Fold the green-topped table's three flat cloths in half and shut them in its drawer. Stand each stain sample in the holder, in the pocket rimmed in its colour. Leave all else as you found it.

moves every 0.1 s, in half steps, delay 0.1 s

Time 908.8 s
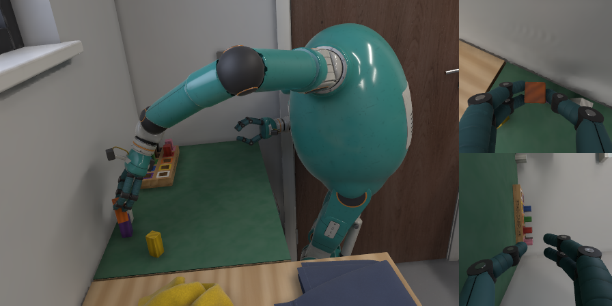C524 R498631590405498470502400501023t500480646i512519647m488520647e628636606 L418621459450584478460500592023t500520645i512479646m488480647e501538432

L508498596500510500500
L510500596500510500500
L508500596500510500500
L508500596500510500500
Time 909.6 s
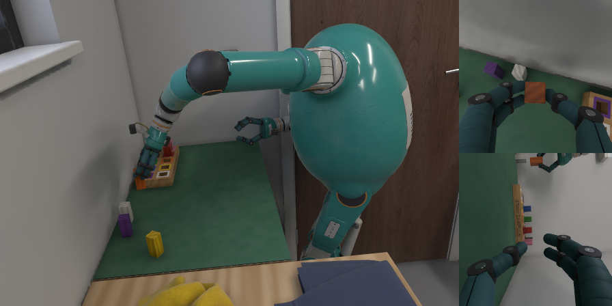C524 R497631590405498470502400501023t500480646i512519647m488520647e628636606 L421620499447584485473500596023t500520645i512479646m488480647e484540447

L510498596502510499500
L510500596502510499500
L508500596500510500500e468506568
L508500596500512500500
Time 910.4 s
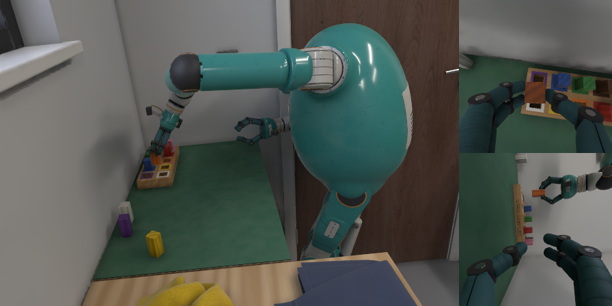C524 R497631590405498470502400501023t500480646i512519647m488520647e628636606 L425620542446584494489500599023t500520645i512479646m488480647e470545475

L508498596501510502500e488504579
L509502592501510502500
L509506583500510500500
L506518560
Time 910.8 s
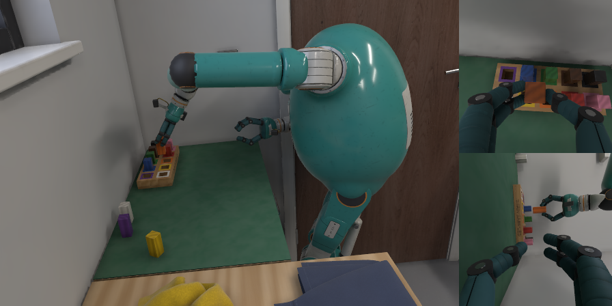C524 R498631590405498470502400501023t500480646i512519647m488520647e628636606 L427620563446584498496500600023t500520645i512479646m488480647e468547492

L504532535500504500500
L502542514
L500538504
L500530500
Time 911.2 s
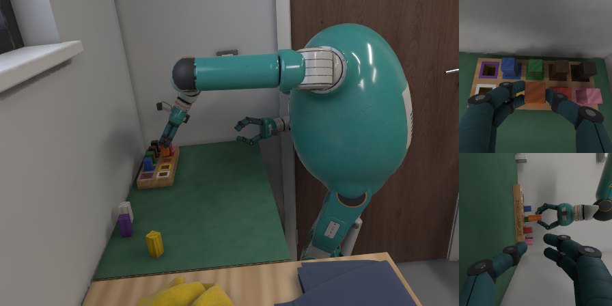C524 R497631590405498470502400501023t500480646i512519647m488520647e628636606 L427626570446584499498500600023t500520645i512479646m488480647e467552500

L499518498
L500508500
hold
hold
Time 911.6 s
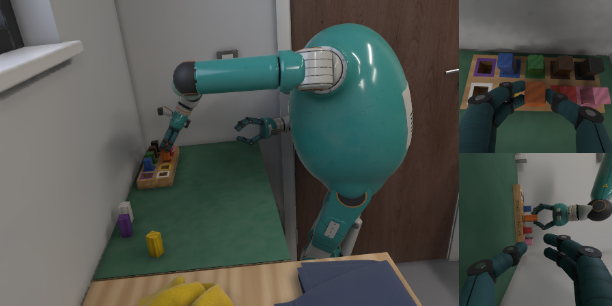C524 R497631590405498470502400501023t500480646i512519647m488520647e628636606 L427631570446584499498500600023t500520645i512479646m488480647e467554501

hold
L499502498
L499508498
L499510498
L500510500
L500508500
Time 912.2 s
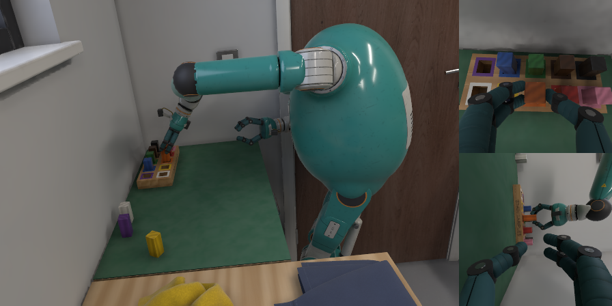C524 R497631590405498470502400501023t500480646i512519647m488520647e628636606 L427632569446584499498500600023t500520645i512479646m488480647e467555501

L500510500
L500510500
L500510500
L500510500
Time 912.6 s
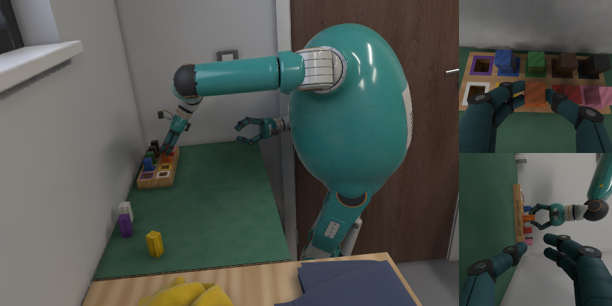C524 R497631590405498470502400501023t500480646i512519647m488520647e628636606 L427634569446584499498500600023t500520645i512479646m488480647e467556501

L500512500
L500512500
L500512500
L500512500
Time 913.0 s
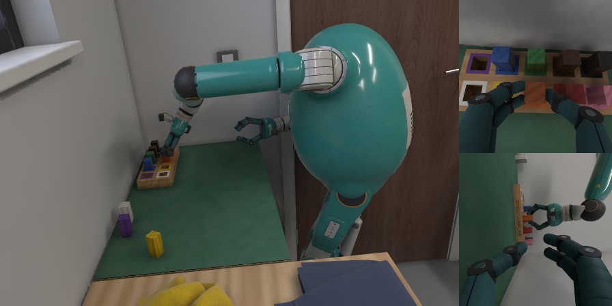C524 R497631590405498470502400501023t500480646i512519647m488520647e628636606 L427637569446584499498500600023t500520645i512479646m488480647e467558502

L500512500
L500510500
L502514499
L500500500
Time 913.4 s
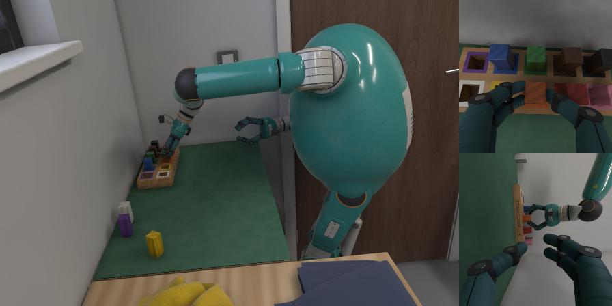C524 R498631590405498470502400501023t500480646i512519647m488520647e628636606 L427638570445584499498500600023t500520645i512480646m488480647e468559502

hold
hold
hold
hold
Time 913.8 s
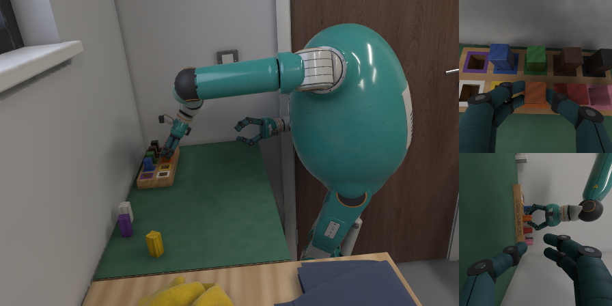C524 R498631590405498470502400501023t500480646i512519647m488520647e628636606 L427638569446584499498500600023t500520645i512480646m488480647e467559502

hold
L502500499t500493498i500506498m500507498
Lt500499500i500501500m500501500
Lt500501500i500499500m500499500
Lt500502500i500497500m500497500
Lt500503500i500496500m500496500
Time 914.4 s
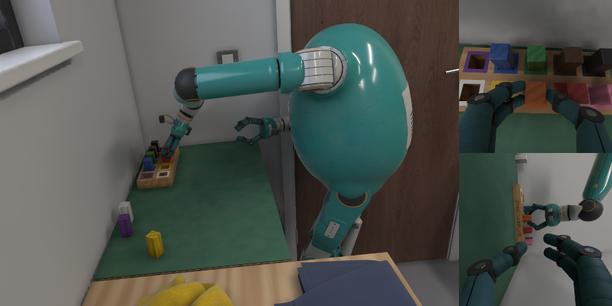C524 R497631590405498470502400501023t500480646i512519647m488520647e628636606 L428638569446584499498500600025t500521646i512479646m488479647e467559502

Lt500506500i500495500m500495500
Li500497500
hold
Li500499500
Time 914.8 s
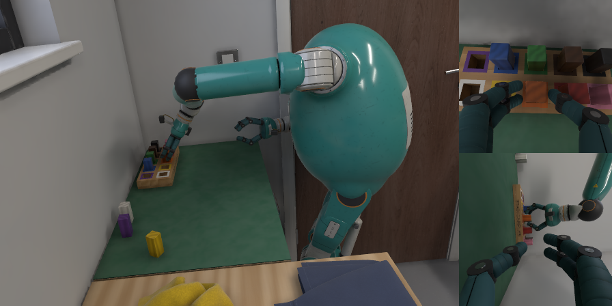C524 R497631590405498470502400501023t500480646i512519647m488520647e628636606 L428638569446584499498500600036t500527646i512474646m488474647e467559502

hold
L499500498
hold
L501500497
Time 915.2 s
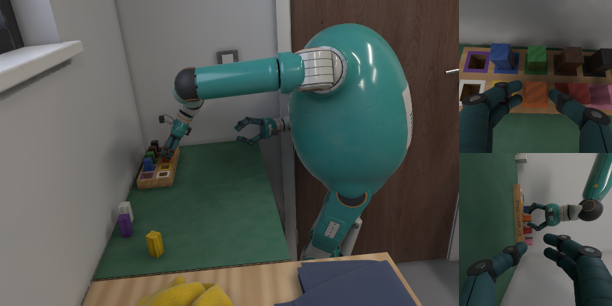C524 R497631590405498470502400501023t500480646i512519647m488520647e628636606 L427638569446584499498500600037t500528646i512473646m488473647e467559502

L501500497
L498500496
hold
hold
